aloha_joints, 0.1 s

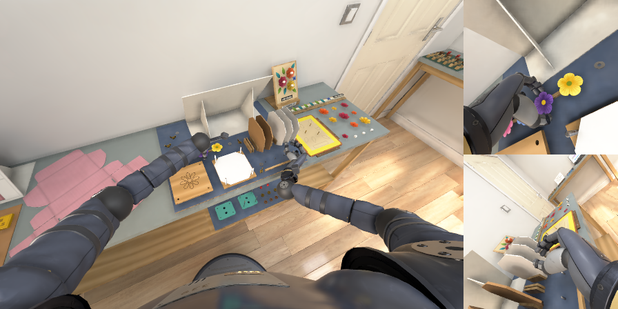R joints 21 42 -65 86 125 77 28, 576 -333 97, 99 11 0, 11 -99 0, 13, tips 15 33 125, 24 61 126, 6 61 125, -10 40 66, -21 39 59. L joints 47 11 -65 67 10 -70 72, 640 63 25, 2 1 -100, -97 -26 -2, 54, tips 15 -12 124, 24 -80 125, 6 -81 125, -10 -40 66, -21 -39 60. Torso joints 776. Base. Head -8 53. Camera 124 -10 679, 59 -8 -80, -13 -99 0
[0.822, 0.188, -1.138, 1.162, 0.172, -1.223, 1.249, 0.56, 0.015, -0.012, 0.124, 0.024, -0.080, 0.125, 0.006, -0.081, 0.125, -0.010, -0.040, 0.066, -0.021, -0.039, 0.060, 0.366, 0.729, -1.132, 1.499, 2.173, 1.343, 0.494, 0.13, 0.015, 0.033, 0.125, 0.024, 0.061, 0.126, 0.006, 0.061, 0.125, -0.010, 0.040, 0.066, -0.021, 0.039, 0.059, 0.776, 0.000, 0.000, 0.000, -0.134, 0.931]

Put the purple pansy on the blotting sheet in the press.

[0.822, 0.188, -1.138, 1.165, 0.171, -1.224, 1.250, 0.48, 0.015, -0.015, 0.124, 0.024, -0.075, 0.125, 0.006, -0.076, 0.125, -0.010, -0.041, 0.066, -0.021, -0.040, 0.061, 0.367, 0.729, -1.132, 1.498, 2.173, 1.342, 0.494, 0.13, 0.015, 0.033, 0.125, 0.024, 0.061, 0.126, 0.006, 0.060, 0.125, -0.010, 0.040, 0.066, -0.022, 0.039, 0.059, 0.776, 0.000, 0.000, 0.000, -0.131, 0.931]
